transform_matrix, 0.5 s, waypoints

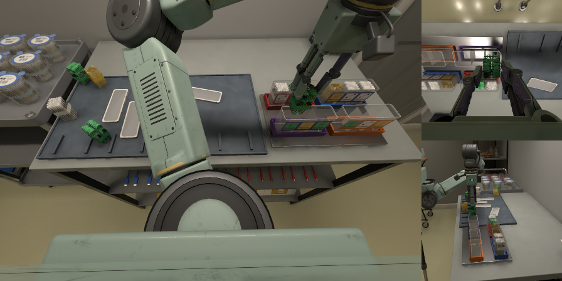R 504 -226 179, 0 0 -100, -1 100 0, 38. Base. Head -1 60. Camera 223 -1 433, 50 -1 -87, -2 -100 0
matrix: -1.000 -0.008 -0.003 0.504 -0.008 1.000 0.005 -0.226 0.003 0.005 -1.000 0.179; gripper: 0.038
base: 0.000 0.000 0.000
head: -0.019 1.046

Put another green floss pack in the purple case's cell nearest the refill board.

matrix: -1.000 -0.001 -0.002 0.506 -0.001 1.000 0.004 -0.225 0.002 0.004 -1.000 0.148; gripper: 0.036
